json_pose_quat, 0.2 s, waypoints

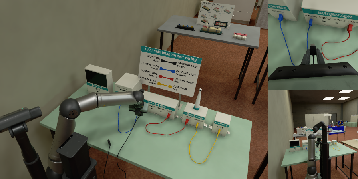R -196 -513 117, 11 -40 -91, -97 -25 0, 20. Base. Camera -628 433 1071, 36 -72 -59, -90 -44 0
{"arm": {"position": [-0.196, -0.513, 0.117], "rotation": [0.128, 0.774, -0.597, 0.170], "gripper": 0.020}, "base": [0.000, 0.000, 0.000]}

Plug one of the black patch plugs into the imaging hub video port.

{"arm": {"position": [-0.212, -0.560, 0.100], "rotation": [0.145, 0.727, -0.652, 0.160], "gripper": 0.011}}
